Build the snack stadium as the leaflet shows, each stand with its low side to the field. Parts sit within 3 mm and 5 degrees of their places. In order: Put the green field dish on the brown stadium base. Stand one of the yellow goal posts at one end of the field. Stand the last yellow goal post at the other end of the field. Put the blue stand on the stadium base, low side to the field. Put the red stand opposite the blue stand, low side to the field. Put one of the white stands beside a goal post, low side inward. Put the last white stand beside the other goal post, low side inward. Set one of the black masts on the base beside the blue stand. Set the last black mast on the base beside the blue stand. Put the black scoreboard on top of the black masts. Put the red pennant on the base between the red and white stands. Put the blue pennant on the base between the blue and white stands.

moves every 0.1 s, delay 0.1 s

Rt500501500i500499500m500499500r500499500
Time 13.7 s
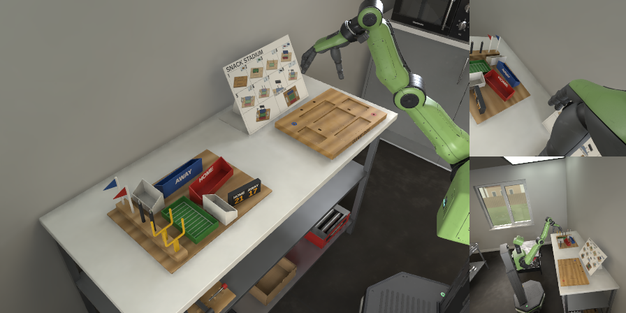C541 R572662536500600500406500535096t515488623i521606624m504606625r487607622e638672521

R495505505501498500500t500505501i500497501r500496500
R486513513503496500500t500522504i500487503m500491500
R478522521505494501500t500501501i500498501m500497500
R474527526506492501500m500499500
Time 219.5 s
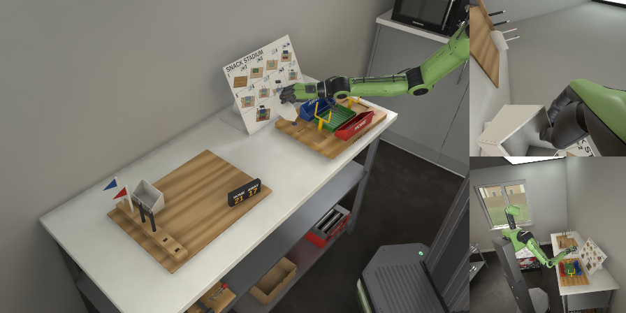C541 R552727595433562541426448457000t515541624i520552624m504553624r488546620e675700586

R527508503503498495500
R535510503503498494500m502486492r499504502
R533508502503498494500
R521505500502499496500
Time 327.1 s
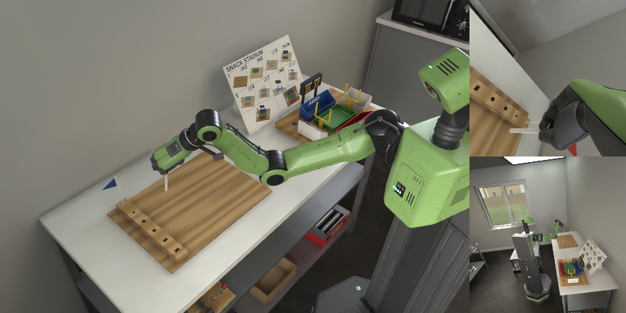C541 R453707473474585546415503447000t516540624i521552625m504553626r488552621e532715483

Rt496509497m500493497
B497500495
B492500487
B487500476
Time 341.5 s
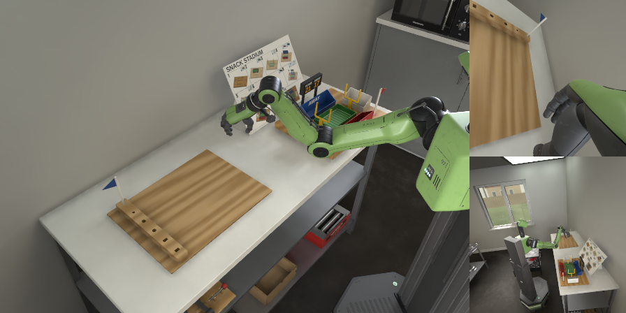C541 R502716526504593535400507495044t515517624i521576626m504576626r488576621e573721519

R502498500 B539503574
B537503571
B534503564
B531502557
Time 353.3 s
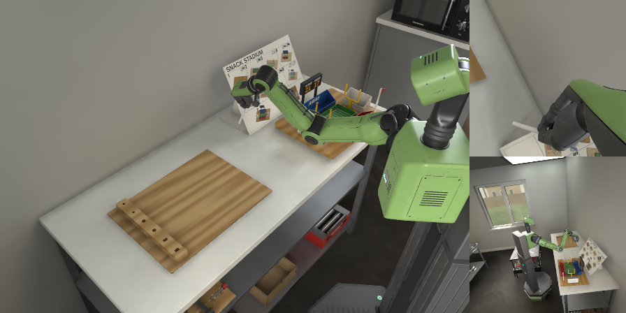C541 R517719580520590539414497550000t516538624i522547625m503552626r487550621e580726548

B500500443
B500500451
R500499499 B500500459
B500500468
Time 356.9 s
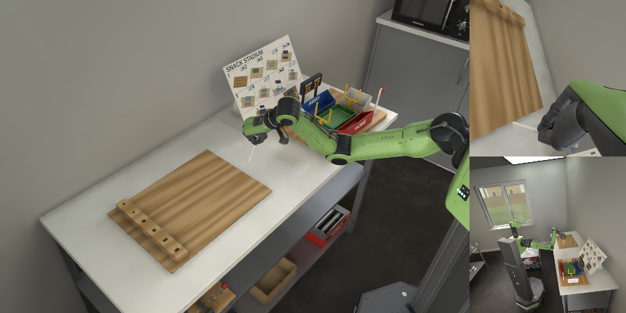C541 R521721526512589543402503521000t516538624i522547625m503552626r487550621e592723517

R509508553499517494500
R512507552500517494500
R515506551500517495500
R518505550499518495500
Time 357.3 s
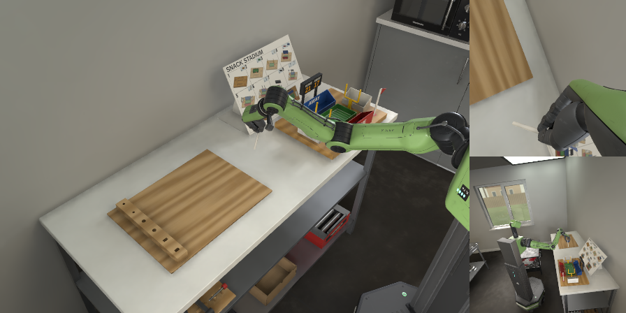C541 R525724548531588536412512545000t516538624i522547625m503552626r487550621e593716525

R521505549499518495500
R524504548499517496500
R526503547500517496500
R529503545499517496500
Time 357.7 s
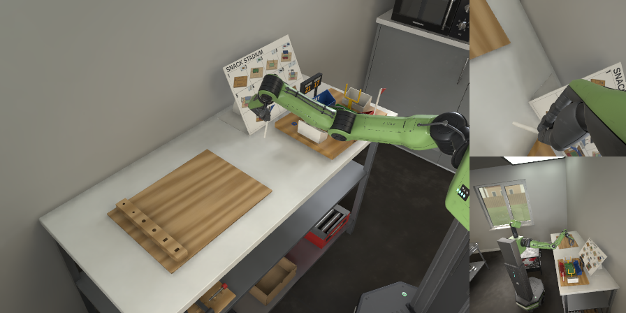C541 R534726569545586524428519566000t516538624i522547625m503552626r487550621e596710533

R531503543499518497500
R533502541499518497500
R536502540499518497500
R537502537498517497500
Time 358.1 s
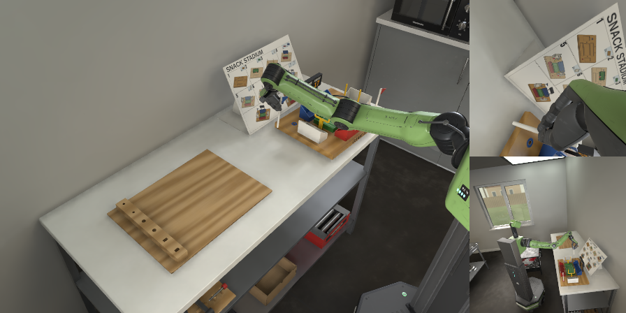C541 R547728587554584509449524582000t516538624i522547625m503552626r487550621e600704540

R535503532498515497500
R527508523499512497500
R517512514500508498500
R507510506
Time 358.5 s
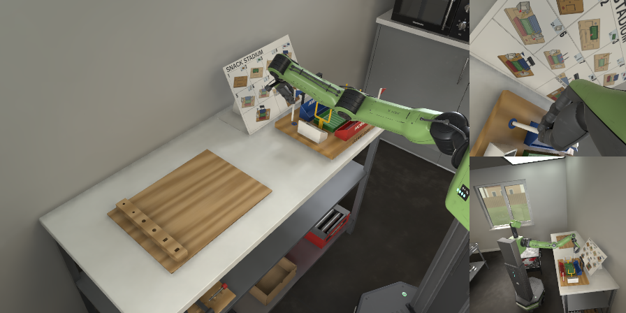C541 R561730600558581494469528591000t516538624i522547625m503552626r487550621e603698545

hold
hold
hold
R500502500499500500500
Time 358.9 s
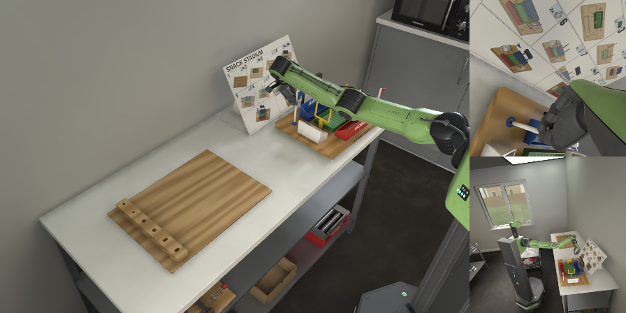C541 R563732602558581493473528592000t516538624i522547625m503552626r487550621e604698545

R500504500
R500504500
R500503500
R500504500
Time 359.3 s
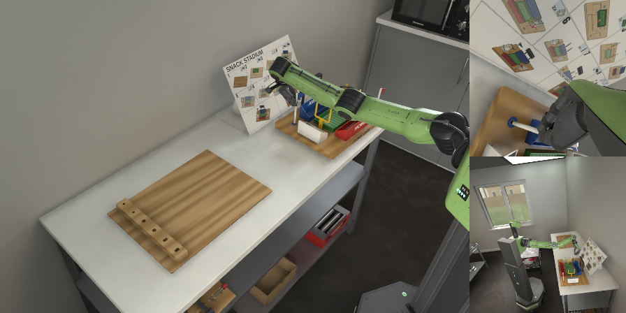C541 R563734602559581492473529592000t516538624i522547625m503552626r487550621e603698545

R500504500
R500504500
R500504499
R500503499
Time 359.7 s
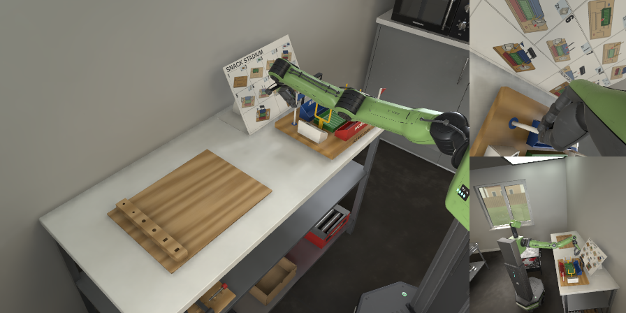C541 R563735602559581492473529592000t516538624i522547625m503552626r487550621e603699545

hold
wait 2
R500501500500500500500
R501503499499500499500
R501505499
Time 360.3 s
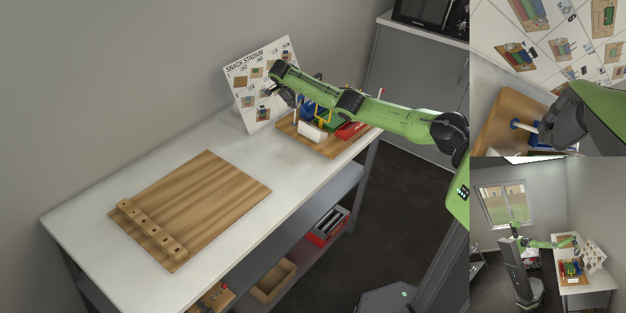C541 R563736602559580492473529592000t516538624i522547625m503552626r487550621e603699545

R501505500500500499500
R501505500500500499500
R501505499
R501504499
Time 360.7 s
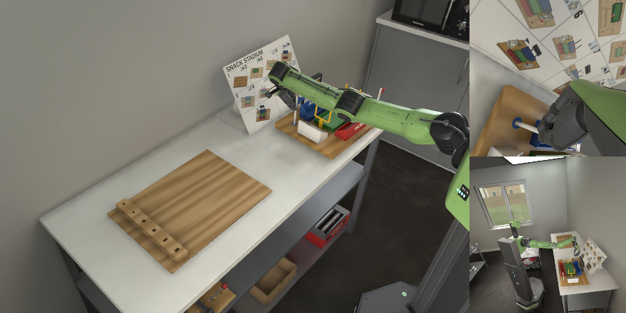C541 R564739602560579491473531591000t516538624i522547625m503552626r487550621e603700544

R501502500
hold
hold
Rt500509497i499495498m501496498
Rt500503499i499498499m500499499
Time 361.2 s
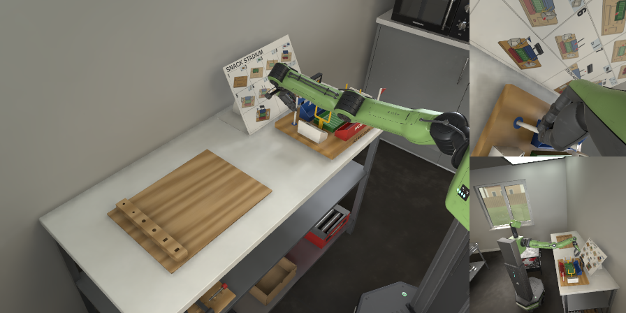C541 R564740602560579491473531591000t516538624i522547625m503552626r487550621e603700544

Rt500499500i500501500m500501500r500501500
Rt500498500i500502501m500502500r500503500
Rt500497500i500503501m500503500r500504500
Rt500496500i500504501m500504500r500505500
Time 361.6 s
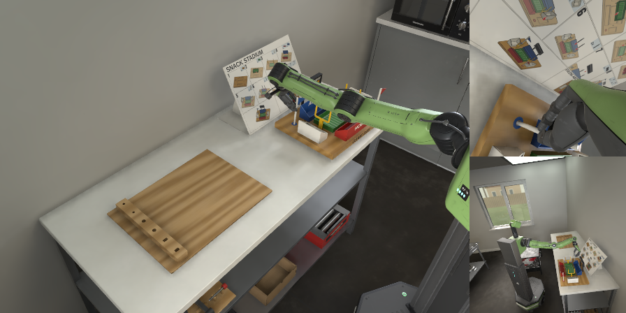C541 R564740602560579491473531591001t516536624i522550625m503554626r487552621e603700544

Rt499489500i500516500m500512500r500509500
Rt499493500i500512500r500510501
Rt499497500i499511500r500509501
Ri499504500
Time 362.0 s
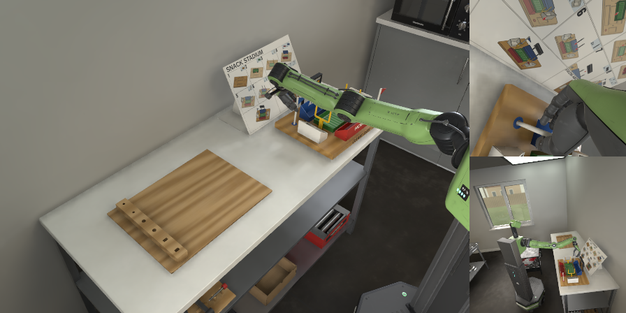C541 R564740602560579491473531591021t515527624i522562626m503565626r487562621e603700544

hold
Rm501500500
hold
R498499500500501502500
R495497501499501504500
R492496501498502507500
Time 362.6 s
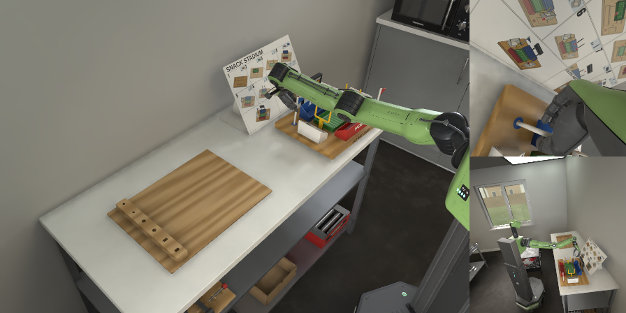C541 R563739602559580490474530592022t515528624i521565626m504566626r487566622e602700544

R491495502497503508500
R489495502497503510500
R488494503497503511500
R492496502498503507500
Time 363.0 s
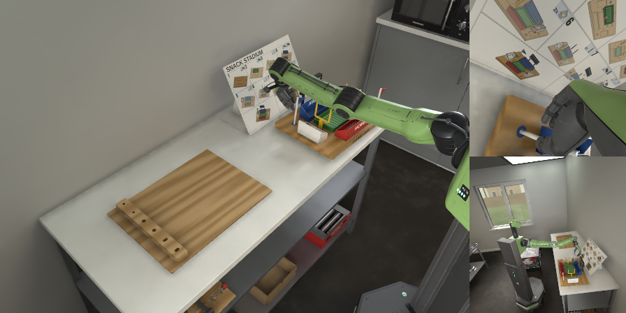C541 R559738603550586485473531591022t515528624i521565626m504566626r487566622e601695544

hold
hold
hold
R493493497503496500500t500498500i500502500m500501500r500502500
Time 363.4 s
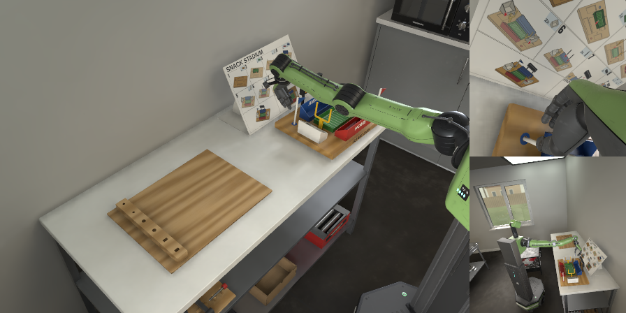C541 R557737603543588483474531591022t515528624i521565626m504566626r487566622e600693544

R486487495505491500500
R482482492507488500500
R481480489508487500500
R481480486508487500500
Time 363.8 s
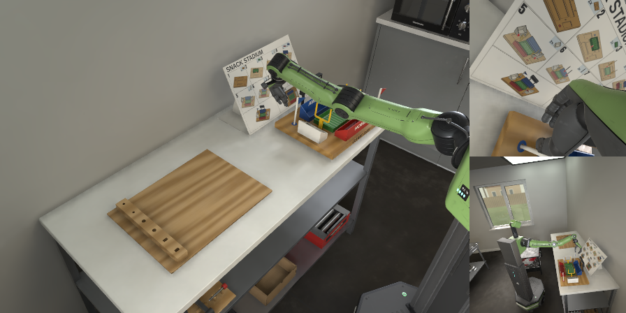C541 R551731601545589496462524589025t515526624i521567626m504567626r487568622e600695543

R482482484508486500500
R483483482508486499500
R485483481508486499500
R487485481507488499500
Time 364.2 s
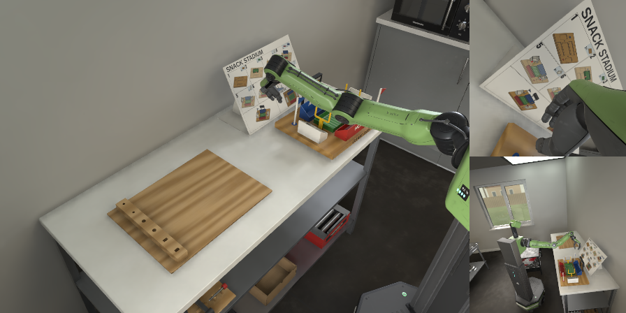C541 R543724595544588516444513582026t515526624i521567626m504567626r487568622e600700542

R490489483505490499500
R494494490503494499500
R498498496
R500500500500500500500
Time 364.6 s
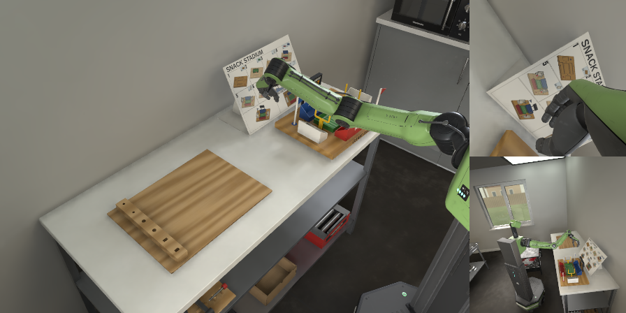C541 R540720590543586527435509575026t515526624i521567626m504567626r487568622e601703541

R500500500
B500500499
B496500489
B491500471
R503499502 B486501455
